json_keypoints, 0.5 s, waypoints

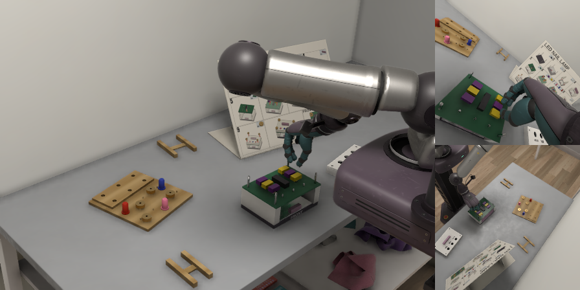R 419 -87 132, 7 -3 -100, 99 -7 7, 11, tips 15 33 124, 23 58 126, 6 60 125, -10 40 66, -21 39 60. Base. Camera -356 961 891, 62 -61 -49, -69 -73 3
{"arm": {"points": [410.2, -82.9, 251.3, 403.4, -85.8, 130.6, 433.8, -88.0, 132.8], "thumb": [15.4, 33.1, 124.4], "index": [23.3, 57.9, 125.8], "middle": [6.0, 59.6, 125.4], "ring": [-9.5, 40.1, 66.3], "little": [-20.9, 38.9, 59.8]}, "base": [0.0, 0.0, 0.000]}

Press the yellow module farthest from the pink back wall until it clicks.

{"arm": {"points": [402.3, -81.3, 241.5, 400.5, -86.9, 121.2, 420.5, -87.7, 122.6], "thumb": [15.5, 41.6, 124.4], "index": [23.4, 50.7, 125.9], "middle": [6.0, 51.6, 125.5], "ring": [-9.5, 40.1, 66.5], "little": [-20.7, 38.9, 59.8]}, "base": [0.0, -0.1, 0.000]}
